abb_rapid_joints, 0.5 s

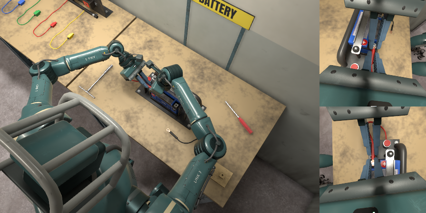R joints 70 0 -77 67 -97 73 -40, 474 140 892, -9 44 -90, 98 20 0, 10. L joints 50 53 -57 92 -73 68 -66, 474 176 886, 0 -70 -71, -100 0 0, 9. Torso joints 389. Base. Camera 115 -216 1861, 29 26 -92, 61 -79 -4
T_ROB_R: MoveAbsJ [70.5,0.5,-76.6,67.5,-96.6,73.2,-39.7], vmax, fine, tool0;
T_ROB_R: g_MoveTo 9.7;
T_ROB_L: MoveAbsJ [49.7,53.2,-57.1,92.0,-72.7,67.5,-66.1], vmax, fine, tool0;
T_ROB_L: g_MoveTo 8.7;
Set_torso [388.6];
Set_base [0.0,0.0,0.0];

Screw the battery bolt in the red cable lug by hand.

T_ROB_R: MoveAbsJ [65.0,3.2,-74.8,82.9,-122.2,72.8,11.3], vmax, fine, tool0;
T_ROB_R: g_MoveTo 24.6;
T_ROB_L: MoveAbsJ [49.7,52.9,-57.2,91.9,-72.7,67.8,-66.2], vmax, fine, tool0;
T_ROB_L: g_MoveTo 0.2;
Set_base [0.2,0.1,0.0];
